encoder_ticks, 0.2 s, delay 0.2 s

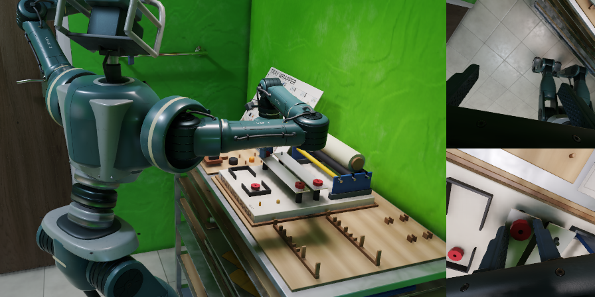R joints 90 42 -84 101 -89 96 -38, 466 -179 101, 0 0 -100, 99 11 0, 35. L joints 2 134 10 95 135 -96 10, 356 412 328, 0 0 -100, 0 -100 0, 110. Torso joints 359. Base. Camera -633 -933 640, 71 60 -37, 66 -75 3
3075,2529,1091,3192,1039,3141,1619,35,2072,3569,2160,3126,3582,957,2164,110,359,0,0,2048

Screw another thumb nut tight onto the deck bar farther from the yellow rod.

3086,2529,1082,3192,1046,3136,1049,35,2071,3572,2162,3121,3584,953,2163,110,356,0,0,2048
